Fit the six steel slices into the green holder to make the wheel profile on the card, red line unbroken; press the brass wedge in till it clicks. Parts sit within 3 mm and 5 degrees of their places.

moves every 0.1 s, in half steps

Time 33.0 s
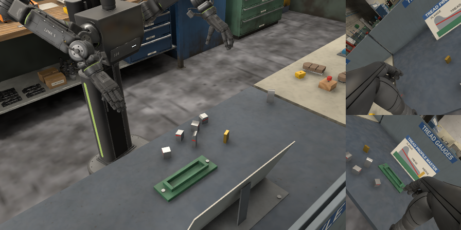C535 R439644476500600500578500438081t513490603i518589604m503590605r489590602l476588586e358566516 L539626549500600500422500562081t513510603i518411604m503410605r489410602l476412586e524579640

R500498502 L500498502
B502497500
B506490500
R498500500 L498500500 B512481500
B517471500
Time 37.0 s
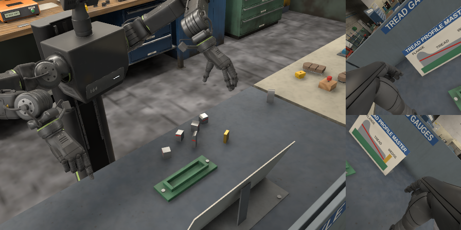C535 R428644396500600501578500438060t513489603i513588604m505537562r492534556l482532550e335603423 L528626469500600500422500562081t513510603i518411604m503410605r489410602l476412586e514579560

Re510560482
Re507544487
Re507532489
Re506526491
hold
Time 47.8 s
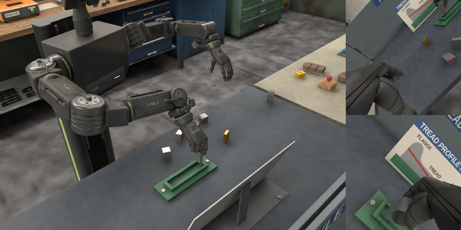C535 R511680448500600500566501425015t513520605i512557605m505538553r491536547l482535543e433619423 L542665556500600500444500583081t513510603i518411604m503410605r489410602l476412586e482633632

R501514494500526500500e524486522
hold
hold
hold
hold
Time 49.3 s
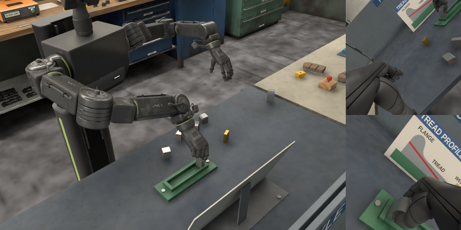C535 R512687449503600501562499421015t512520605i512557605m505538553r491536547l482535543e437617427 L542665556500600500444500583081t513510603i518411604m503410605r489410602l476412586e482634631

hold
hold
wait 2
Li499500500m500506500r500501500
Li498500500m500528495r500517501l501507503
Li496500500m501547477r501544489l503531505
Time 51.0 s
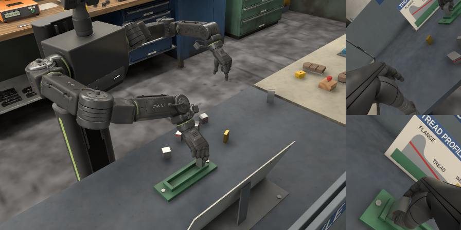C535 R512688449503600501562499421018t512519605i512559606m505538553r491536547l482535543e437618427 L546665556500600500440500580043t513500606i513426606m505463562r491467555l482467550e484633631

R498484500500500502500t500498500i500502500e502484502 L592516500500470500500t500496499i500506499
R496472499499500504500t500495500i500505500m500500501r500499501l500499501e506468508 L609520500500466498500t500496498i500502499
R489452495499498504500t500494500i500507500m500499505r500499504l500500502e498448502 L619522500500462498500t500493499i500504500
R476436488499496504500m500498506r500499503l500499503e481428492 L623522499500460498500t500498500i500506500
R447428472500492502500t501498500m500499506l501498503e455418473 L625522499500460498500t501481498i502523496m500500498r500499498l500500498
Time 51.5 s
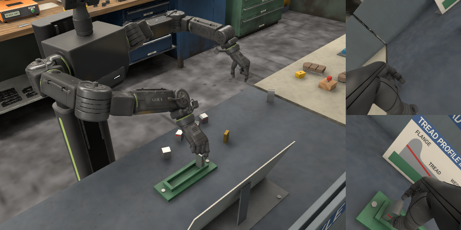C535 R511681449501600500562500422026t512513605i512566606m505537557r491535550l481535545e436610427 L568670556499600500423499564031t513492605i513432605m505463562r491467555l482467550e497623624

R418434455500488502500m500500505r501498503l501498503e425426452 L625520499501460496500t500497500i500501500m501500500r500499500l501500500e578450427
R396448444500486500500l501499503e397444436 L625522499501460496500t499500500m500500501r500500501e575464414
R385464437500484500500r500499502l500500501e382464433 L620526496501460496500m500500501l500500501
R381476435500482500500r500500502l500500501e371478436 L610530496500464498500
R378486434502482502500l500500501e360498440 L595530497500470498500t500501500
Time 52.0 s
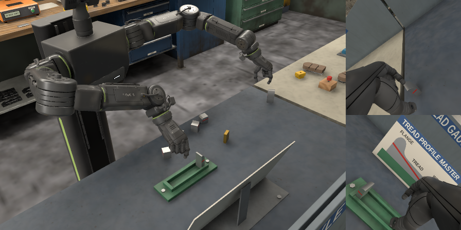C535 R492671437501600500570499429027t513512605i512567606m505536562r492533554l482533548e415598415 L594676556499600500408499540027t512488605i513434605m505463562r492466556l482467550e512615607

R378488434502482502500e352510448 L570528499501478496500
R376490433500482502500r500501501l500500501 L545524500501484496500
R376490433500482500500 L522516501
R376492433500482500500
R378492434500482500500
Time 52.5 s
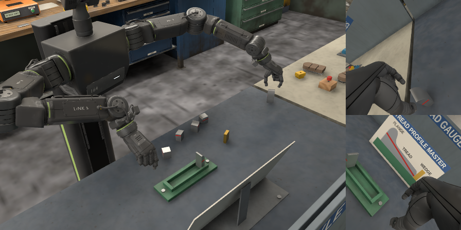C535 R467668423501600500579500438027t513512605i512567606m505537562r492534555l482533550e381602406 L604681556500600500405500530027t512488605i513433605m505463562r491467556l482467550e518616597

R378492434500482502500 L498498500
R379492434500482502500
R379492434500482502500
R379490434500482500500
R378490434500482500500
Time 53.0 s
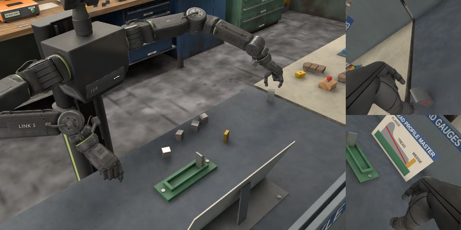C535 R442667409501600501586500449027t513512605i512567606m505537562r492534555l482533550e346615414 L604681556500600500404500530027t512488605i513433605m505463562r491467556l482467550e518616596

R378490434500482502500
R379492434500482502500
R391492439500484502500
R405494448500486502500
R425494459500488502500
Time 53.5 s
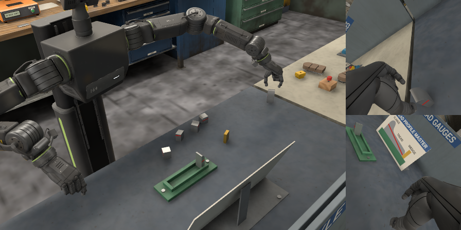C535 R418665396500600501592500460027t513512605i512567606m505537562r492534555l482533550e327629430 L604680556501600500404500529027t512488605i513433605m505463562r491467556l482467550e518616596

R447496472
R467496482500494500500
hold
hold
hold
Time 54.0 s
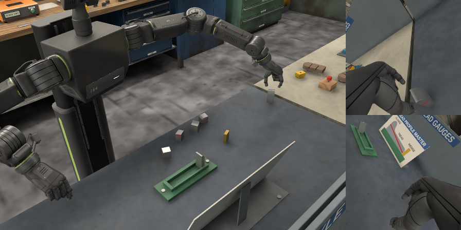C535 R411664392500600501593500464027t513512605i512567606m505537562r492534555l482533550e324631434 L604680556501600501404500529027t512488605i513433605m505463562r491467556l482467550e518616596

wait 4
L500498502
hold
hold
hold
L495508497498498500500
L494518492498496502500
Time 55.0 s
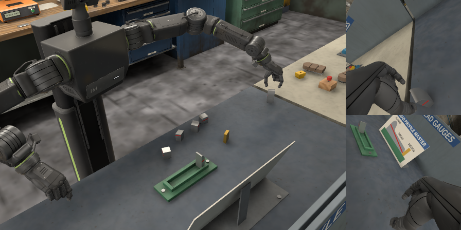C535 R411664392500600501593500464027t513512605i512567606m505537562r492534555l482533550e324631434 L604681556501600500404500529027t512488605i513433605m505463562r491467556l482467550e518616596

L492532490498494502500
L494540492
L495540495500496500500
L497536497t500497500i500503500
L498528500t500495500i500505500
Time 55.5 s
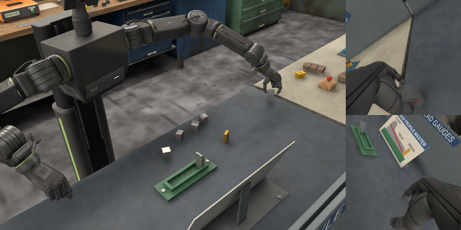C535 R411664392500600501593500464027t513512605i512567606m505537562r492534555l482533550e324631434 L603689554500600500403500526025t513487605i513435605m505463562r491467556l482467550e519618594

L498520502t500495500
Lt500495500i500505500
Lt500495500i500505500
Lt500501500i500505500
Lt500501500i500505500
hold
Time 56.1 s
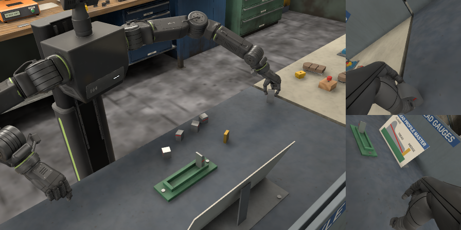C535 R411664392500600501593500464027t513512605i512567606m505537562r492534555l482533550e324631433 L603691554500600500403500526017t512483605i513443606m505463562r491467556l482467550e519619593

Lt500492499i500506499r500500499l501500499
Lt501486497i501512496m500500498r500500498l501500498
Lt501482495i502516494m500500497r500500497
L496496499l501500498
L491488494500502500500t501482495i502516495m500500497r500500498l501500498
L480478481500504500500t501488497i502511497r500500498
L465470464500506500500t501487497i502512497m500500497r500500498l500500498
